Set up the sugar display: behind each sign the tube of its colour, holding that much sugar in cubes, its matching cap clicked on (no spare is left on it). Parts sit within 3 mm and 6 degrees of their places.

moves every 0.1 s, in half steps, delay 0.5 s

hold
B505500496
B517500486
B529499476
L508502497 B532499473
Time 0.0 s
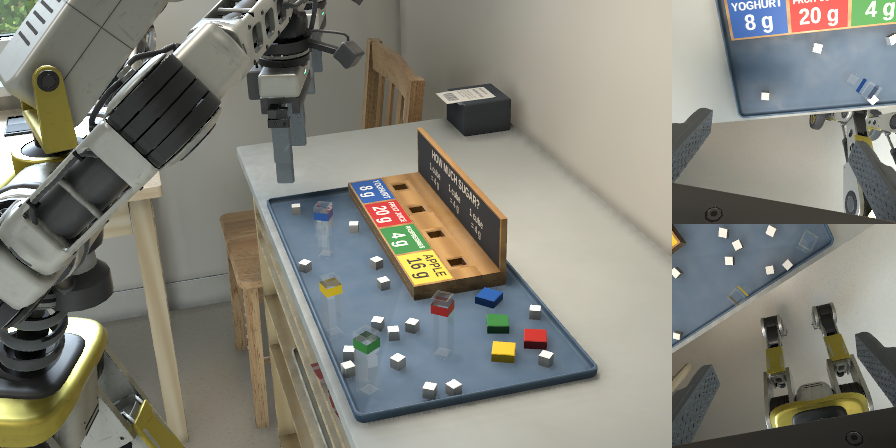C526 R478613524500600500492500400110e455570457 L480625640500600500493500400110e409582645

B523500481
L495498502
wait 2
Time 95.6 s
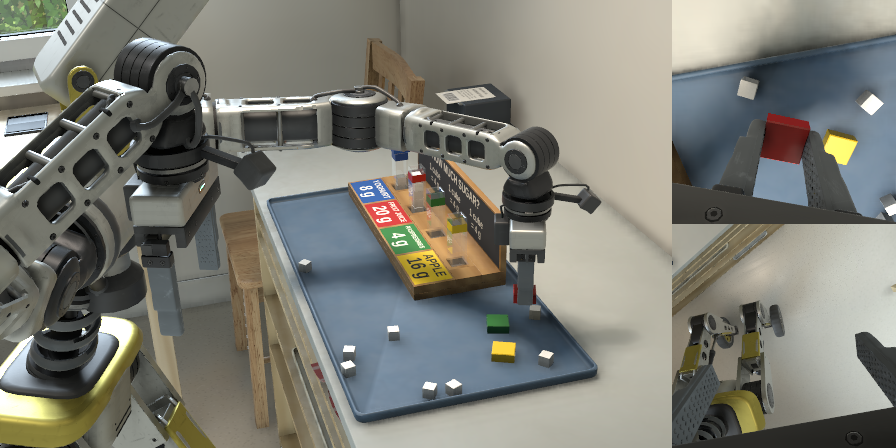C526 R458613443500600500485500401110e412592399 L555674543501600500486500401031e499622589

L463490604499486502500
L464496604501486503500
L464500604502484501500
L464500604500484500500
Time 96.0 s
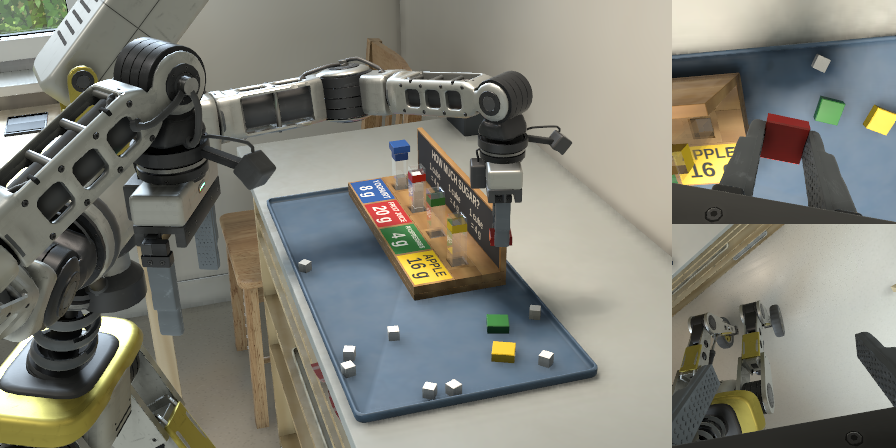C526 R458613443500600500485500401110e412592399 L548661562500600500495500400031e494618607

L464500604500484500500
L463500604500486500500e437494551
L462500604500488500500
L464500604500490500500
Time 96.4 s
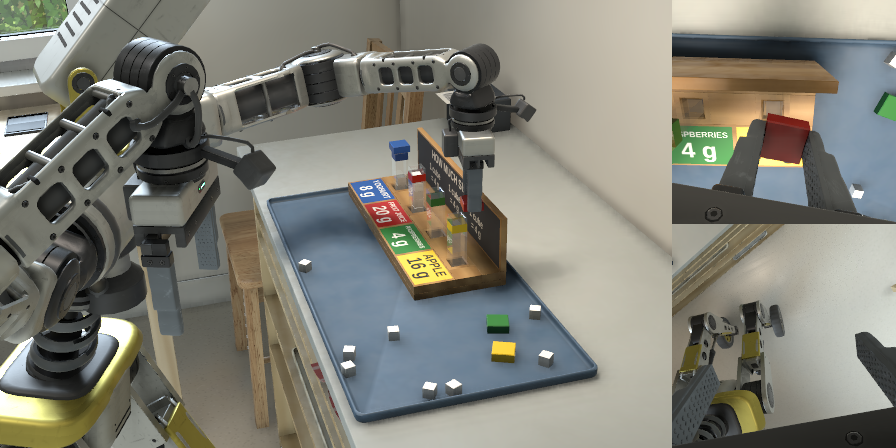C526 R458613443500600500485500401110e412592399 L541658584500600500507500400031e483618625

L466502601502492501500
L470502587
L476502568
L486508544
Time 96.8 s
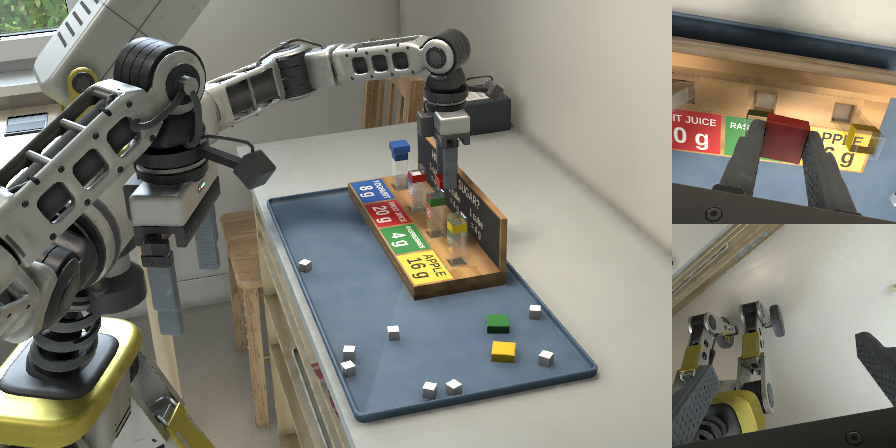C526 R458613443500600500485500401110e412592399 L533658606501600500518500402031e469618638

L493512521
hold
L500502500
hold
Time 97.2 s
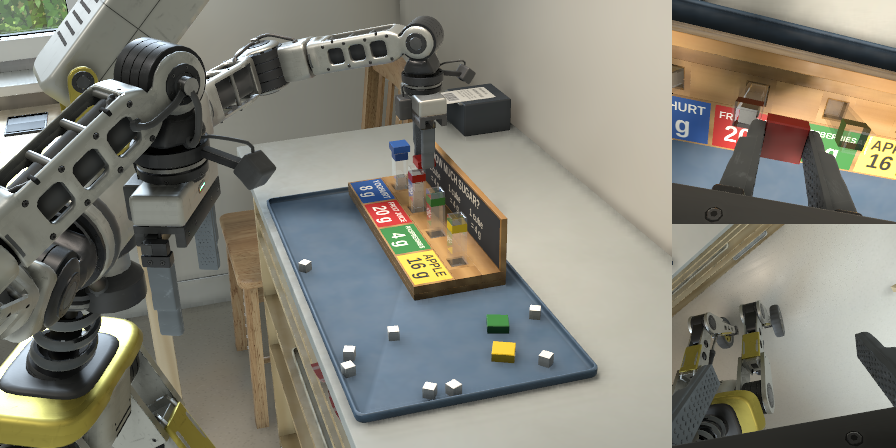C526 R458613443500600500485500401110e412592399 L526659626501600500524500403031e457619646

hold
L500506500
L500510500
L500518500
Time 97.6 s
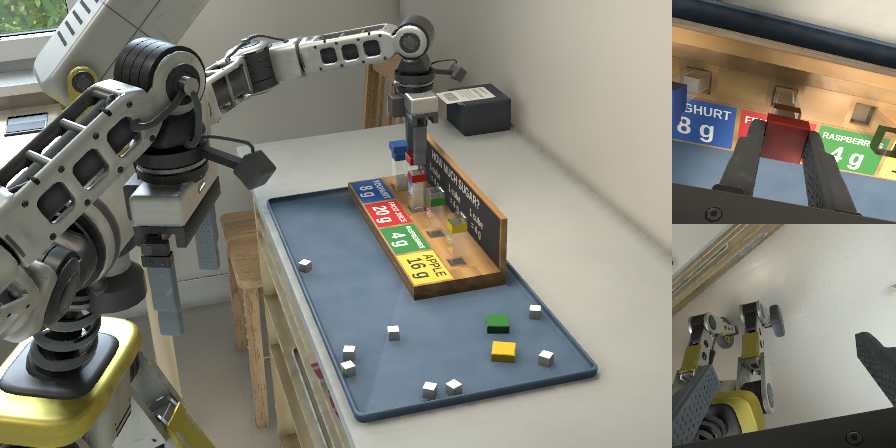C526 R458613443500600500485500401110e412592399 L523660634500600500524500403031e453619647

L500524500
L500518500
hold
hold
L500510500
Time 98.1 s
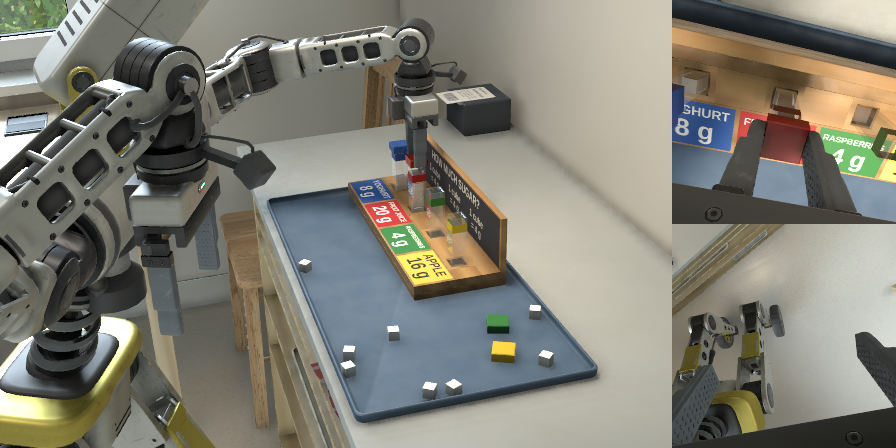C526 R458613443500600500485500401110e412592399 L523662634501600500524500403031e453619647

L500520500
L499528502
L501536503499500502500
L501538503
hold
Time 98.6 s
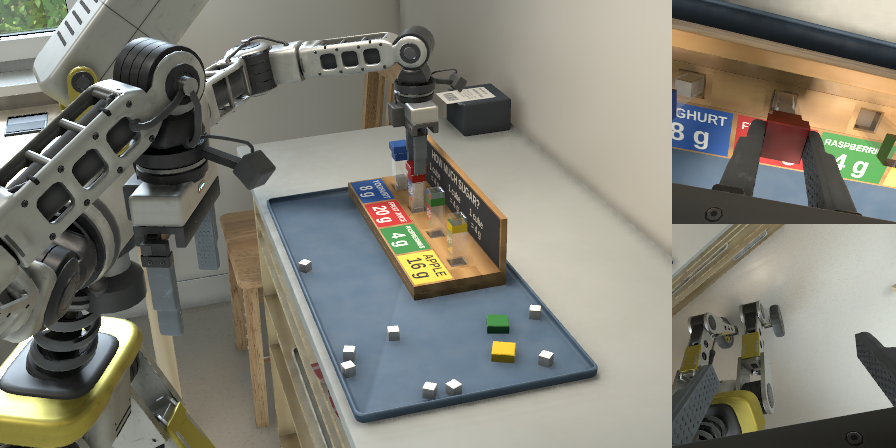C526 R458613443500600500485500401110e412592399 L523665633500600500524500403031e453620647

hold
L499512502
L499492502
L499488502
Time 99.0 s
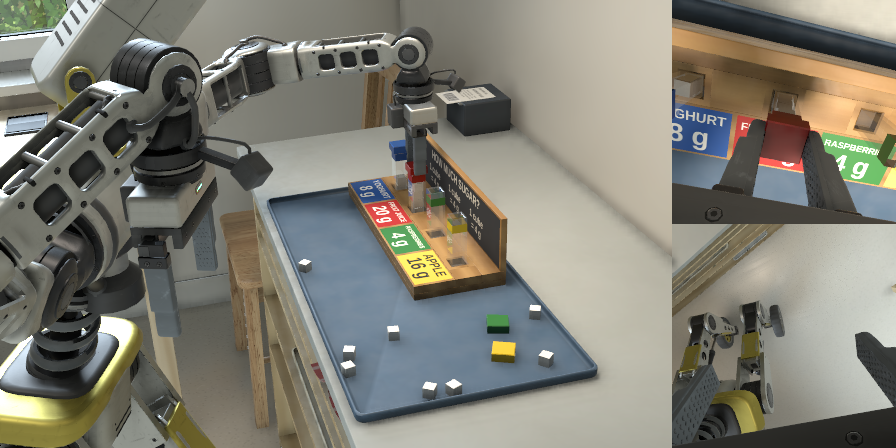C526 R458613443500600500485500401110e412592399 L523665633501600500524500403031e453620647

hold
hold
hold
L503506499
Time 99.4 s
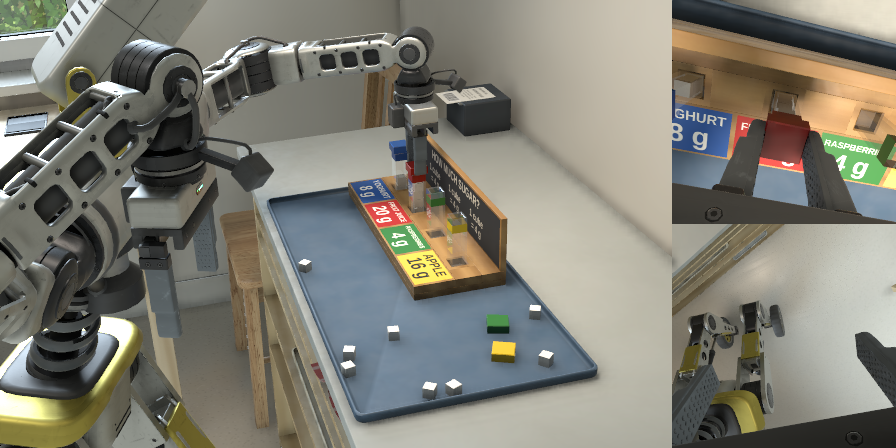C526 R458614443500600500485500401110e412592399 L523665633501600500524500403031e453620647

L503510499500500500513
L500508500
hold
L500502500
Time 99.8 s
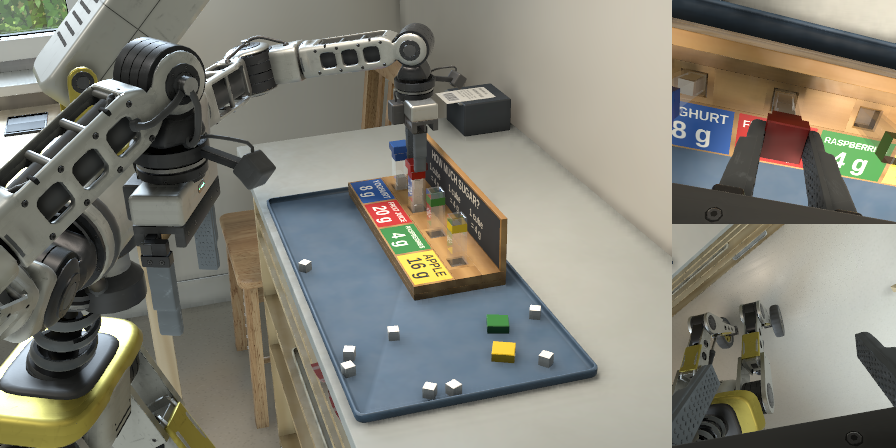C526 R458613443500600500485500401110e412592399 L523664634500600500524500403031e453620647

hold
hold
hold
L498480499
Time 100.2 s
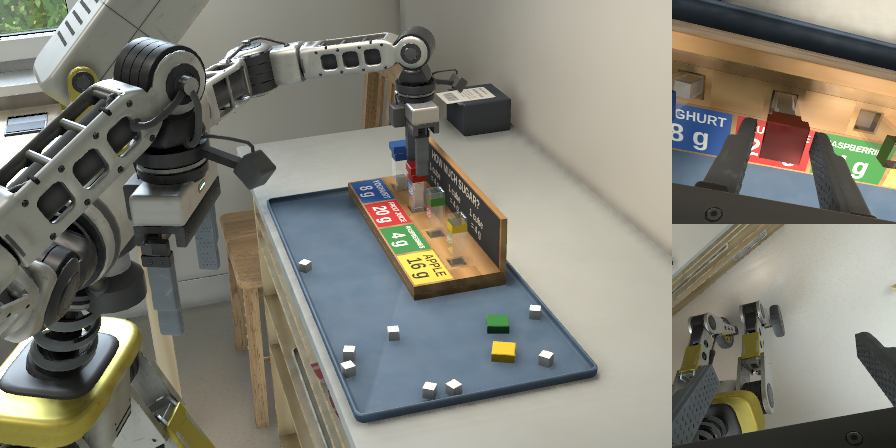C526 R458613443500600500485500401110e412592399 L523665634500600500524500403044e453620647

L494464498500500500488
L490468493
L487482486
L494492463500502500500
L505498437500504500500
L516500411500510500500
